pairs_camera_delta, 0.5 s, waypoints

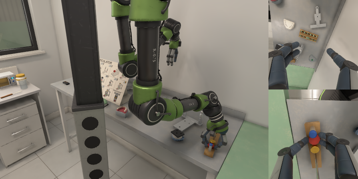R 377 269 854, -3 90 43, -83 -27 50, 25, tips 0 -20 145, 12 22 147, -12 22 146. L 253 -184 1155, 0 91 42, 52 -36 78, 74, tips 0 46 146, 12 -45 147, -12 -45 147. Base. Camera 639, 0 -91 -41

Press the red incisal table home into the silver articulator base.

R: position x=-6 y=-54 z=-13 rotation rx=+0.0 ry=-1.3 rz=-0.8 grip=-16 thumb thumb_x=+0 thumb_y=+5 thumb_z=-1 index index_x=+0 index_y=-7 index_z=-2 middle middle_x=+0 middle_y=-4 middle_z=-1 | L: position x=+0 y=+0 z=+0 grip=-1 thumb thumb_x=+0 thumb_y=+0 thumb_z=+0 index index_x=+0 index_y=+0 index_z=+0 middle middle_x=+0 middle_y=+0 middle_z=+0
